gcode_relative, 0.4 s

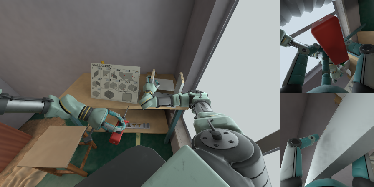R 558 -475 980, 67 -74 2, 74 67 0, 50, tips 0 -33 147, 29 17 147, -28 16 147. L 336 -115 978, -51 -67 -53, 24 48 -84, 26, tips 0 46 145, 10 -6 141, 2 -5 143. Base. Head -34 40. Camera 96 -50 1378, 63 -43 -65, -57 -82 0

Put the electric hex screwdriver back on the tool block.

T1 G91 G1 X-5.1 Y5.8 Z0.7 A0.0 B0.0 C0.0 S49.9
T2 G91 G1 X-0.6 Y4.7 Z2.2 A-1.1 B0.3 C1.0 S35.8
